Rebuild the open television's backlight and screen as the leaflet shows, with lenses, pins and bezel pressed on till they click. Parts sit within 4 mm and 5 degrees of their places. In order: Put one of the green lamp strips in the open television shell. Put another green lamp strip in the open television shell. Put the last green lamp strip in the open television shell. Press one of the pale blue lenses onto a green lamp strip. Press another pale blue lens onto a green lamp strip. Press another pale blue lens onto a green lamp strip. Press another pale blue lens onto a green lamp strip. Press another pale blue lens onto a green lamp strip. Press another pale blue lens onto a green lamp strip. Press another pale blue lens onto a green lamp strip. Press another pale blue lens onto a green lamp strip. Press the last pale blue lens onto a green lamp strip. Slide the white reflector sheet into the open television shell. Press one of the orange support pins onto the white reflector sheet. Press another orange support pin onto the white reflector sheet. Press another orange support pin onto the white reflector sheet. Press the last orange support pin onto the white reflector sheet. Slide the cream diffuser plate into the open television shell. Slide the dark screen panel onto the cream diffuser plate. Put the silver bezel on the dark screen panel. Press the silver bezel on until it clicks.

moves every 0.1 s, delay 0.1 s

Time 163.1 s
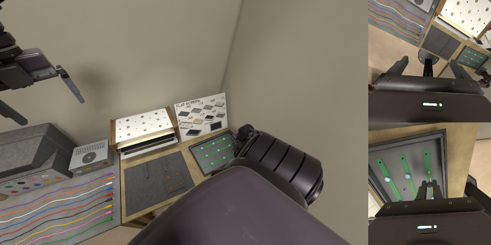C547 R590693360500600499535499406015e560623285 L417553310500600500573500568110e434491233 E457547

R503503499
R499499498501500500500
hold
hold
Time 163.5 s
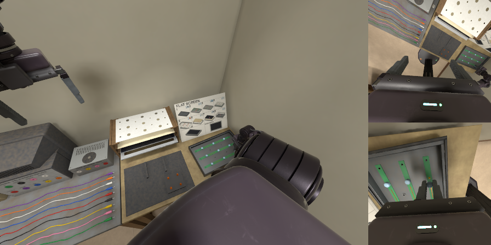C547 R591694360500600500535500406015e562622285 L417553310500600500573500568110e434491233 E457547

hold
hold
hold
hold
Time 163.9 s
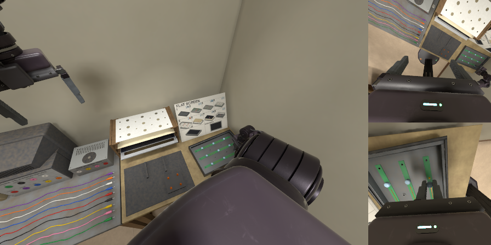C547 R591694360500600500535500406015e561622284 L417553310500600500573500568110e434491233 E457547

hold
R503505500
R507510502
R506510501
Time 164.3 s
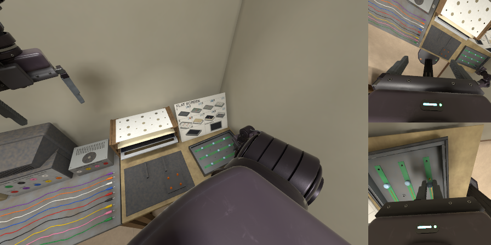C547 R592696361500600500535500406015e564621285 L417553310500600500573500568110e435491233 E457547

R502508499
R500507498
R499506498
R499507498
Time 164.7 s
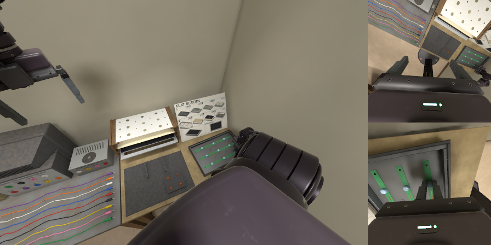C547 R593700361500600500535500407015e566621285 L417553310500600500573500568110e434491233 E457547

R499509498
hold
hold
hold
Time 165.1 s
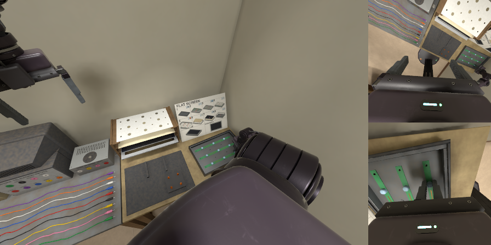C547 R594700363500600501536500407015e567620287 L417553311500600500573500568110e435491235 E457547

hold
R499504498
R499500499500500500510
R499499499
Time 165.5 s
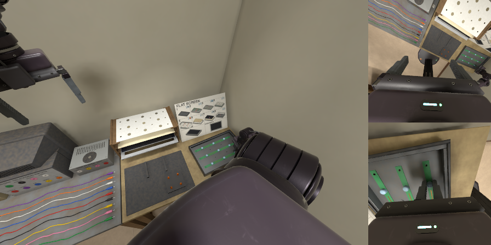C547 R593700362500600500536500407015e566620286 L417553310500600500573500568110e435491234 E457547

hold
hold
R499495498
R496478498
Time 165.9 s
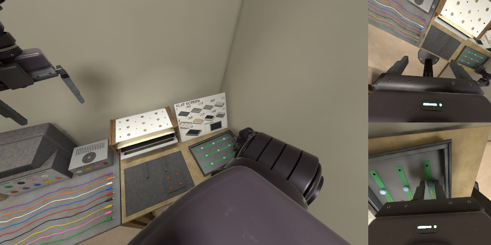C547 R593699361500600500536500407025e566621285 L417553310500600500573500568110e434491233 E457547

R491463498501501501497
R478461500507501501500e463511497
R464465501512501501500
R455468500514501501500
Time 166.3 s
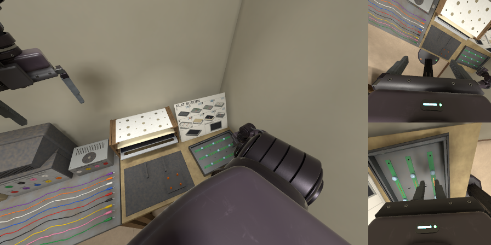C547 R583684362499599510534510407022e551625282 L417553310500600500573500568110e434491233 E457547

R452471500515501501500
R451472501515501501500
R452473501515501502500
R452474500515501502500
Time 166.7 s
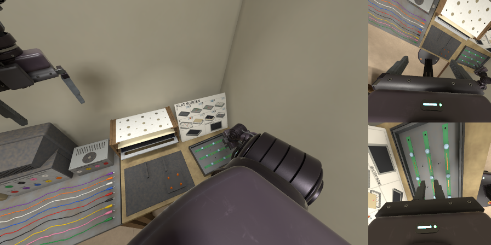C547 R563672363499595532532531410022e541627267 L417553310500600500573500568110e435491233 E457547

R451474498515501502500
R449475496515501502500
R449476494514500502500
R449478492513499503500
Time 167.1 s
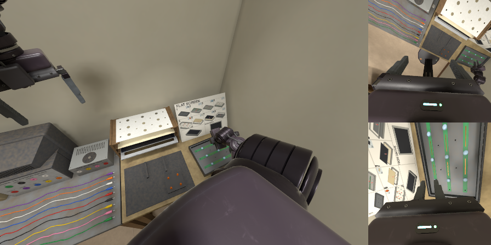C547 R541661362497586552530550419022e555621246 L417553310500600500573500568110e435491234 E457547

R448479491512499505500e547480491
R448481489511498506500e541484505
R448481488510498506500
R448482486510498506500
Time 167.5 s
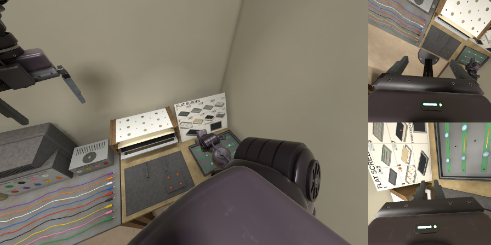C547 R518652358489575565528565429022e575613248 L417553310500600500573500568110e435491234 E457547

R449483484510498506500e508505530
R449483483509498506500e487514522
R449483483509498506500e473518514
R449484483509498506500e466519506
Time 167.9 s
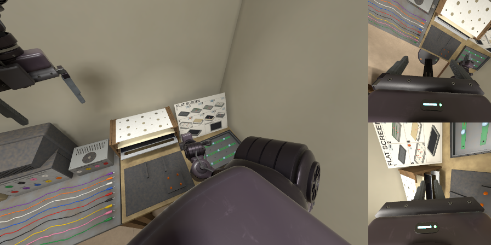C547 R495645351480564574524577440022e572618257 L417553310500600500573500568110e435491233 E457547

R449484483509498506500e462517500
R449483483510498505500e462514498
R449483483510498505500
R449483483509498506500
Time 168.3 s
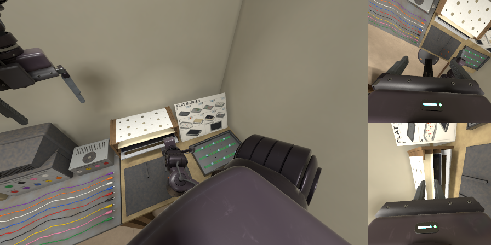C547 R473638344473551582519586453022e556624257 L417553310500600500573500568110e435491234 E457547

R450483484509498506500
R456485485508498505500
R465488488507498504500
R480493493
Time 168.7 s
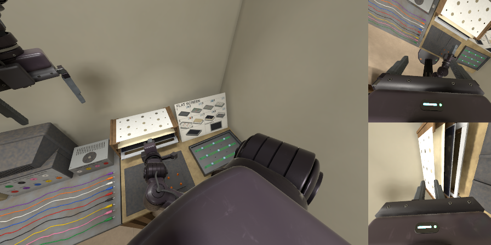C547 R453632339468538587514592465022e544626256 L417553310500600500573500568110e436491234 E457547

hold
hold
R502500499
hold
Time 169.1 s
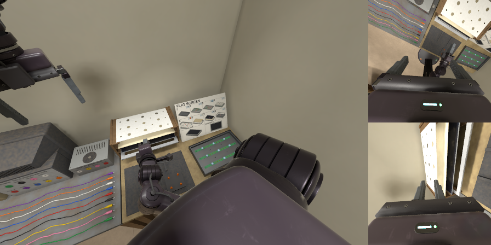C547 R452631338467537587513593465022e542626256 L417553310500600500573500568110e435491234 E457547

hold
R501500499
R501501500
hold
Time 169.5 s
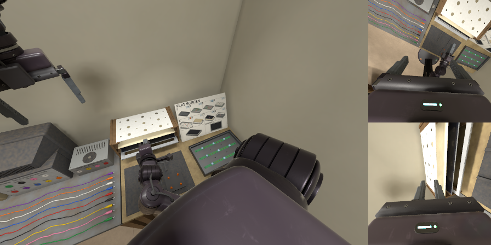C547 R452632338467537587513593465022e543626256 L417553310500600500573500568110e435491234 E457547

hold
hold
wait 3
R496510511506500503500
R491522524511500505500
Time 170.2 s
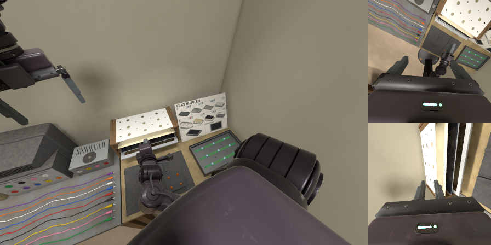C547 R451632339467536587512593466022e544626258 L417553310500600500573500568110e435491234 E457547

R489528531513500505500
R488530533515500505500
R487530534516500506500
R487527534514500506500
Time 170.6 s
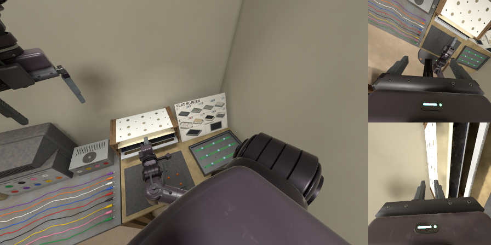C547 R446645353465514593505599487022e540627268 L417553310500600500573500568110e435491233 E457547

R488519531510500504500
R489512528506500502500
R490506526
R491502523
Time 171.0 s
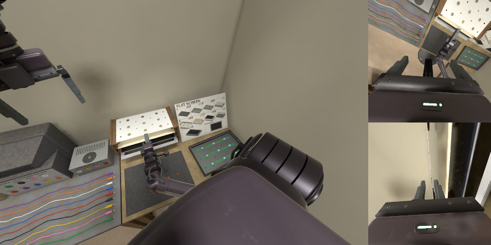C547 R441653367465499594500600501022e530627276 L418553310500600500573500568110e435491233 E457547

R495500514
hold
hold
R501498498500500500478
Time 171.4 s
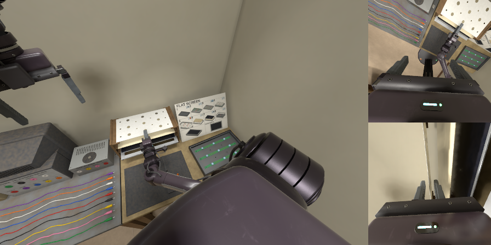C547 R439653372465500594500600500022e527626278 L418553310500600500573500568110e435491233 E457547

hold
hold
hold
hold
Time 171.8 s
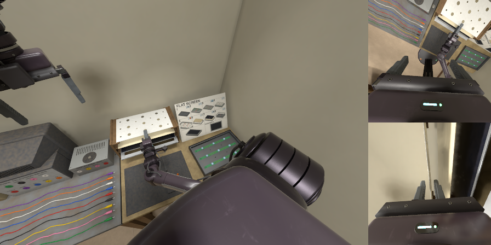C547 R439653372465500594500600500009e527626279 L418553310500600500573500568110e435491233 E457547

hold
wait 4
R501498499
hold
hold
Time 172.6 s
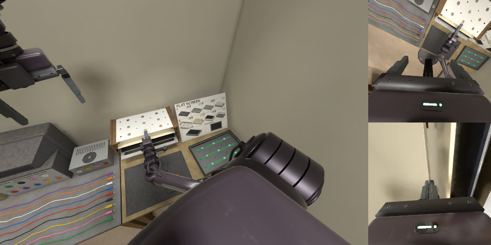C547 R439653372465500594500600500001e528626278 L418553310500600500573500568110e435491233 E457547

R500498498
hold
R501498496
R507497481
R514495465
R518495454
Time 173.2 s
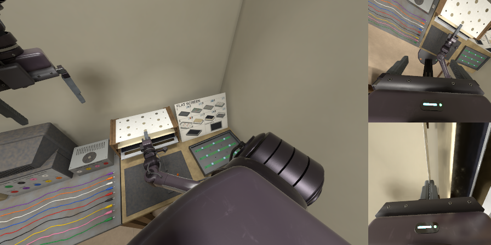C547 R441653366465500594500600500001e533627273 L418553310500600500573500568110e436491233 E457547

R519496450
R520497449
R519498449
R519498449
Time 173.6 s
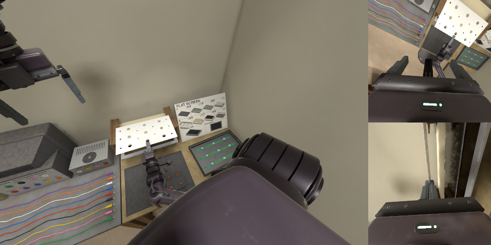C547 R449651346465500594500600500001e543627262 L418553310500600500573500568110e435491234 E457547

R519498450
R519498450
R521498451
R530498462500499500500
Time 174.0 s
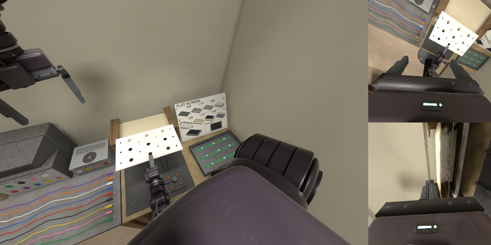C547 R458651323465500594500600500001e552623250 L417553310500600500573500568110e435491234 E457547

R540499476499498500500
R548501492498497500500
R551502505498497499500
R552502510498497499500
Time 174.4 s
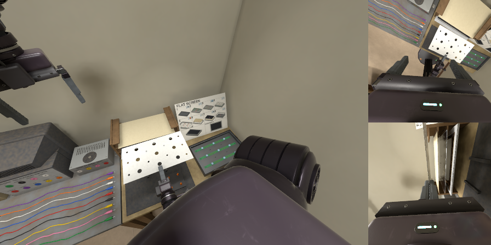C547 R476651316462503592501600497001e572616251 L417553310500600500573500568110e435491234 E457547

R552501510498497500500
R552502510498497500500
R551503510498497499500e539471522
R551504511498497499500
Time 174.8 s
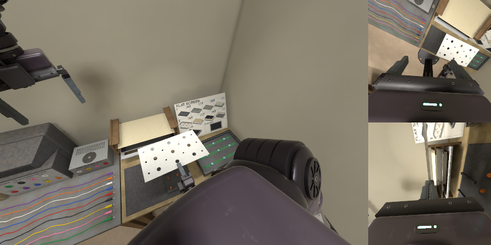C547 R498652320457508590502600493001e591603259 L417553310500600500573500568110e435491234 E457547

R551506513498497499500
R550508514498498499500
R550509514498500499500
R550510515497501499500
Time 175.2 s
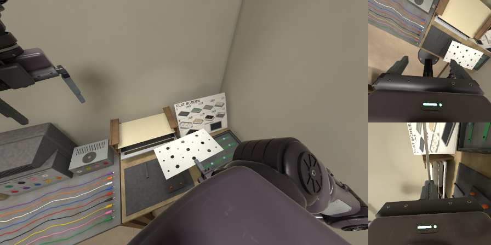C547 R521656326454512588504599489001e602590267 L417553310500600500573500568110e435491234 E457547

R549512517497501499500
R548514518497502498500
R548515519497502498500
R547515519497502499500
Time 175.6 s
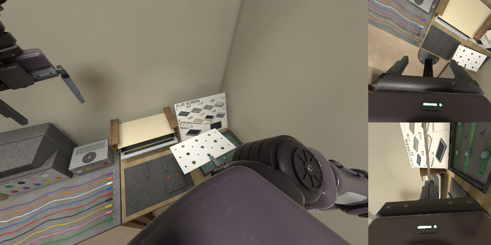C547 R542662335455518588506598483001e606582271 L417553310500600500573500568110e435491234 E457547

R547515519496502499500
R547515520496502499500
R545517519497501499500
R534522513498501499500
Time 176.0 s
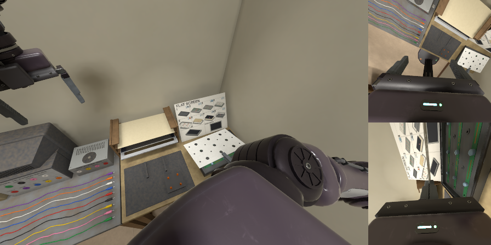C547 R563669344457524587507597477001e607580273 L417553310500600500573500568110e434491234 E457547

R520525507499501499500
R509516502
hold
hold
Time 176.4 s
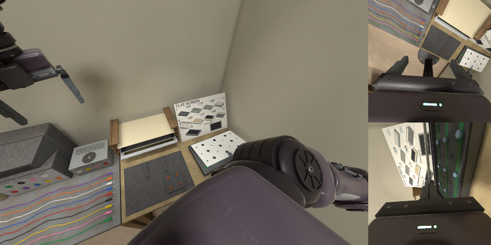C547 R571677347458526587507597475001e604586272 L417553310500600500573500568110e434491233 E457547

R499499499
hold
hold
hold
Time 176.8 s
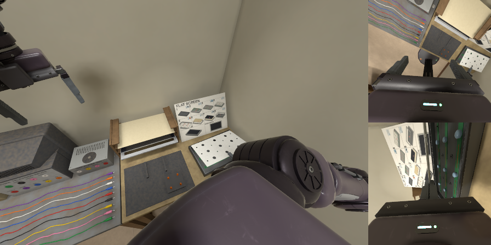C547 R571677347458526587508597475001e605586272 L417553310500600500573500568110e434491234 E457547

hold
hold
hold
R500507499
R500516499
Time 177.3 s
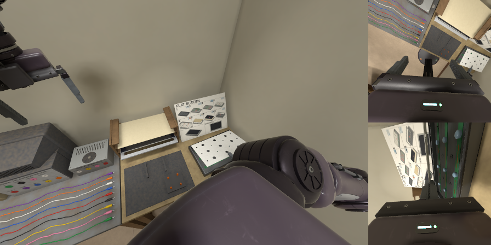C547 R571679347458526587508597475001e604587272 L417553310500600500573500568110e434491234 E457547

R501515500
R501510501
R500507502501501499500
R499507501501501497500
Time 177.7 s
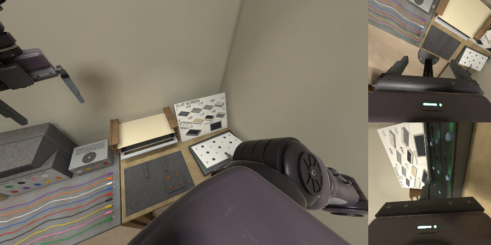C547 R571684348459525587508597476001e600593270 L417553310500600500573500568110e434491234 E457547

R499508500501500497500
R499508500501500499521
R499505500
hold
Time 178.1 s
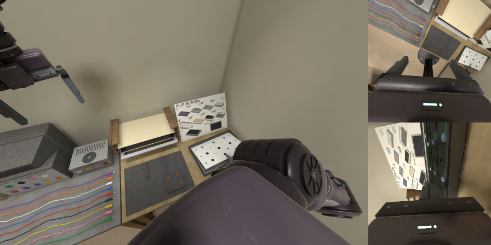C547 R571688349459526588510597477004e598597270 L417553310500600500573500568110e434491234 E457547

hold
hold
hold
R500499498499500499500
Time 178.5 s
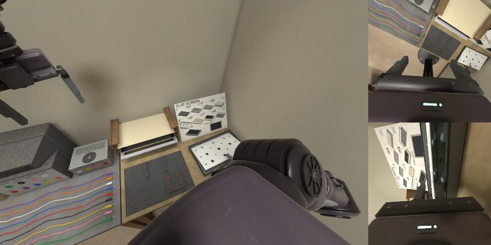C547 R571688349459526588510597477022e598597270 L417553310500600500573500568110e434491234 E457547

R500500499494500497500
R501501499488500494500
R500501499485500493500e518466528
R500502498484500493500
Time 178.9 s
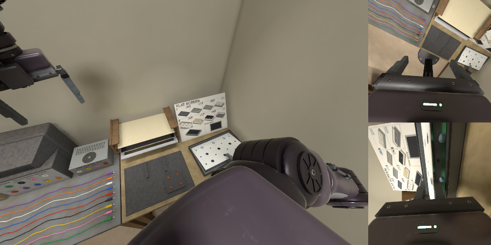C547 R571688349462542583517591462022e604586278 L417553310500600500573500568110e434491234 E457547

R500502497484500493500
R500501497485500493500
R500501496485499493500e500469539
R500501495486499493500e491471552
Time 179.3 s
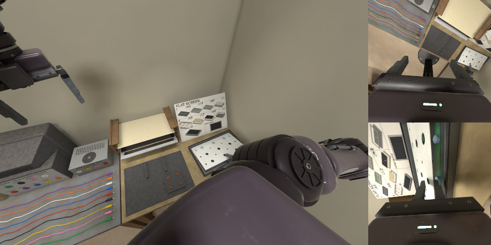C547 R571690348467564570527577442022e607572292 L417553310500600500573500568110e434491233 E457547

R502501493489500495500e488479545
R504500492494500497500e490487528
R506498489497500499500e494495514
R506495488e497496507
